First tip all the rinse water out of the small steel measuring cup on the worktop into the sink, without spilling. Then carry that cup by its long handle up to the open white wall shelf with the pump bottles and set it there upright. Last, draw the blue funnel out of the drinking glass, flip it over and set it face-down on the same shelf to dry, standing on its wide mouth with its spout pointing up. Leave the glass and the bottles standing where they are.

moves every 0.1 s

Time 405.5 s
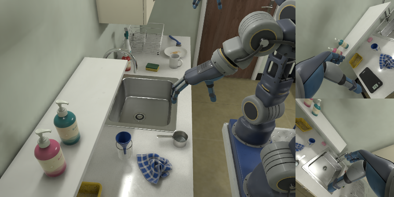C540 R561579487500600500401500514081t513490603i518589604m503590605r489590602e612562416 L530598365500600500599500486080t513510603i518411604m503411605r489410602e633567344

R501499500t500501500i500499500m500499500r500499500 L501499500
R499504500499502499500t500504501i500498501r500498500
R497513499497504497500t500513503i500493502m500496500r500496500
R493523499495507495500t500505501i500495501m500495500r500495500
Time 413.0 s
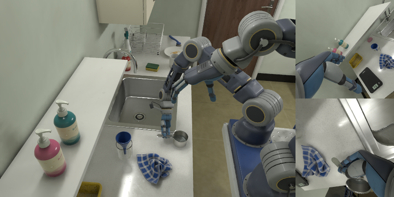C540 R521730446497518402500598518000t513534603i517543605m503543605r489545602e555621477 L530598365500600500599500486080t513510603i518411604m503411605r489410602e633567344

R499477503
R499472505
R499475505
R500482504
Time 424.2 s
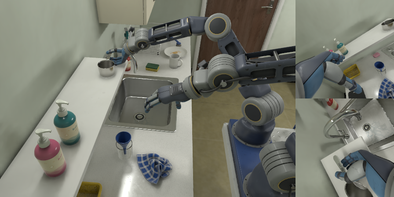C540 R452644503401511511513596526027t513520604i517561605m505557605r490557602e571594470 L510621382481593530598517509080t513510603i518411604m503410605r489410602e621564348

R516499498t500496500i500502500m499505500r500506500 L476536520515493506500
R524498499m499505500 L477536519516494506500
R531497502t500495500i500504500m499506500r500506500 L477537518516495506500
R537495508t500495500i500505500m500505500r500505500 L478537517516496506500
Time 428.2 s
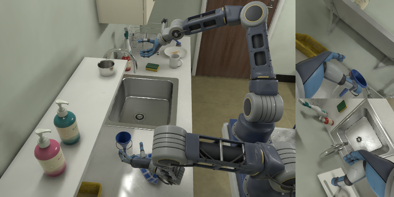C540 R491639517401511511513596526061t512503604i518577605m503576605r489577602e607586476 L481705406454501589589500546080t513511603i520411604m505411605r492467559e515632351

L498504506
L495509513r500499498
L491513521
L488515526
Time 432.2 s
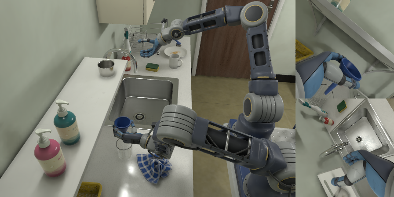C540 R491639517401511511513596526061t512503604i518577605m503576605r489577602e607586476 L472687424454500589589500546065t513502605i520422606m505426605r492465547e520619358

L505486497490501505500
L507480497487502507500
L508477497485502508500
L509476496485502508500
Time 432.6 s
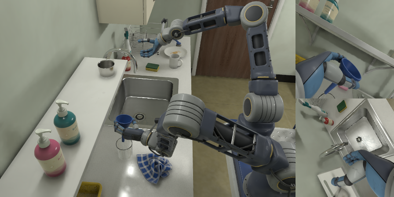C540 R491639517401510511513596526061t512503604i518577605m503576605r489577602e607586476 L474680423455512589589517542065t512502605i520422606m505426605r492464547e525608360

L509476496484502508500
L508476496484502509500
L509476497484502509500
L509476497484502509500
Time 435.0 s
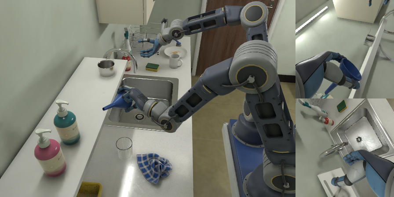C540 R491639517401511511513596526061t512503604i518577605m503576605r489577602e607586476 L476644417421553530531578445065t513502605i520422606m505426605r492463546e562574364

L492496500485501510500
L491497499485501510500
L491497500485501510500
L490498501485501509500
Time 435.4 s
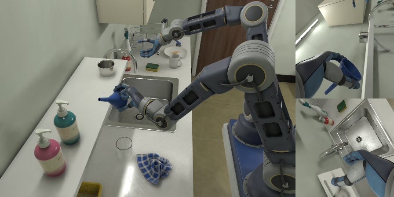C540 R491639517401511511513596526061t512503604i518577605m503576605r489577602e607586476 L471643417414546520519567428065t513502605i520422606m505426605r492463546e562574366

L489498501484501509500
L488499500484501509500
L487499501484501509500
L487500501484501508500
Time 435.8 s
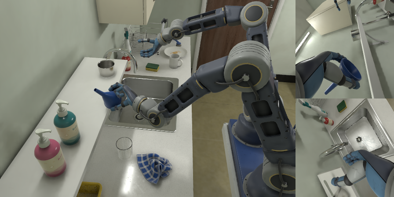C540 R491639517401511511513596526061t512503604i518577605m503576605r489577602e607586476 L465643417408537511509549413065t513502605i520422606m505426605r492463546e560576368

L487500501484501508500
L486500501484501509500
L485500501484501509500
L486501501484501508500
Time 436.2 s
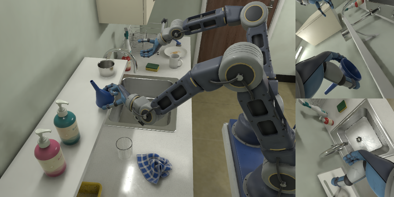C540 R491639517401511511513596526061t512503604i518577605m503576605r489577602e607586476 L458643418404526505502526404065t513502605i520422606m505426605r492463546e558578371

L486501501484501508500
L483503500485501508500
L482507501486501508500
L482513500491501505500
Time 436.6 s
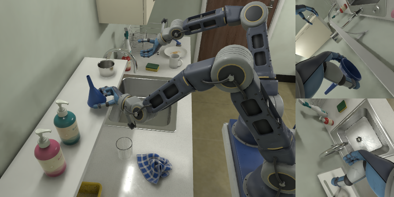C540 R491639517401511511513596526061t512503604i518577605m503576605r489577602e607586476 L450644419401515501499503400065t513502605i520422606m505426605r492463546e554582374

L484518499496500502500
L490516498
L497511499
L501505499
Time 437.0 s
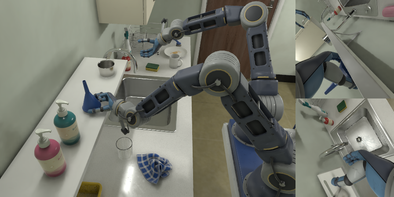C540 R491639517401511511513596526061t512503604i518577605m503576605r489577602e607586476 L445652419401513501499500400065t513502605i520422606m505426605r492463546e548587377

hold
hold
hold
Lt500496501i500502500m500502500
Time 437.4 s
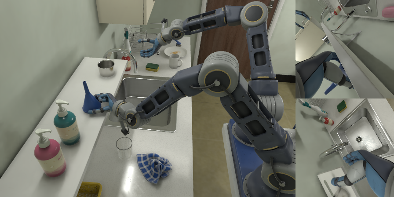C540 R491639517401511511513596526061t512503604i518577605m503576605r489577602e607586476 L445652419401513501499500400065t513502605i520422606m505426605r492463546e548587377

Lt501500500i500501500m500501500
Lt500502500i500498500m500498500
Lt500502500i500497500m500497500
hold
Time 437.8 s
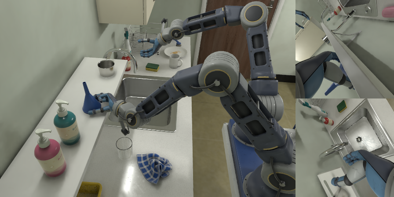C540 R491639517401511511513596526061t512503604i518577605m503576605r489577602e607586476 L445652419401513501499500400070t513505605i520420606m505425605r492463546e548587377

Lt500499500i500498500m500492500r500501502
L504498499i500498500r500501504
L510496499i500498500r500501504
L518493500t500502500i500497500m500496500r500501505
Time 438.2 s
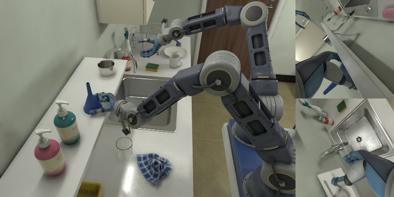C540 R491639517401511511513596526061t512503604i518577605m503576605r489577602e607586476 L447651419401513501499500400074t513504605i520417606m505417605r492465550e549586377

L524491499i500498500r500501504
L529488499t500504499i500497500m500496500r500501504
L534485500
L536484499t500504499i500497499m500497500
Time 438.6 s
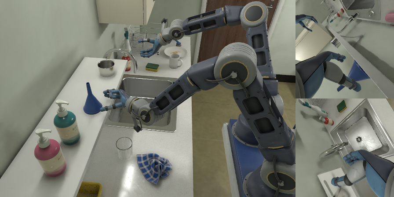C540 R491639517401511511513596526061t512503604i518577605m503576605r489577602e607586476 L459647419401513501499500400080t513507604i520414605m505413605r492466555e558579375

L535484499
L529487499m500498500
L520491500
L512494500t500501500
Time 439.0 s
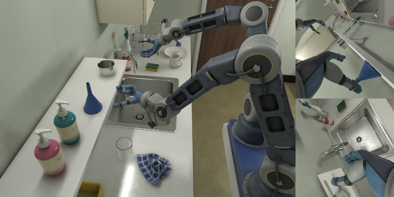C540 R491639517401510511513596526061t512503604i518577605m503576605r489577602e607586476 L471641418401513501499500400080t513510603i520412605m505411605r492466555e568573371

hold
hold
hold
hold
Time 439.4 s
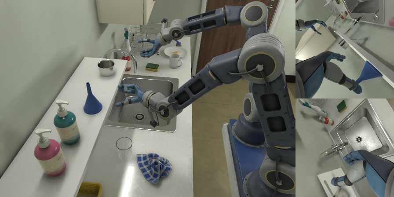C540 R491639517401511511513596526061t512503604i518577605m503576605r489577602e607586476 L472641419401513501499500400080t513511603i520412605m505411605r492466555e569572371

hold
hold
hold
hold
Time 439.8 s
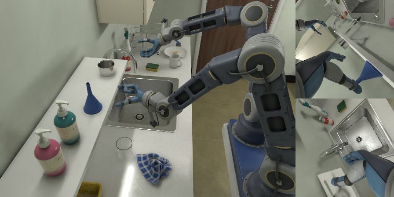C540 R491639517401511511513596526061t512503604i518577605m503576605r489577602e607586476 L472641419401513501499500400080t513511603i520412605m505411605r492466555e569572371

hold
hold
hold
hold
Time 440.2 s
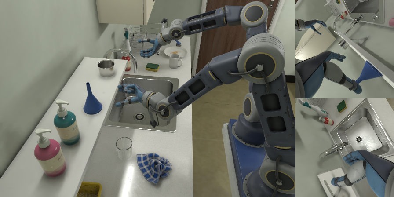C540 R491639517401511511513596526061t512503604i518577605m503576605r489577602e607586476 L472641419401513501499500400080t513511603i520412605m505411605r492466555e569572371

hold
hold
hold
hold
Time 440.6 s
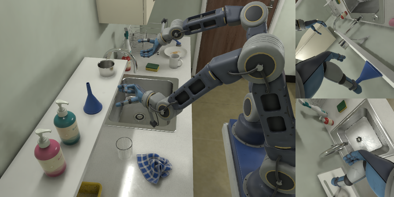C540 R491639517401511511513596526061t512503604i518577605m503576605r489577602e607586476 L472641419401513501499500400080t513511603i520412605m505411605r492466555e569572371

done
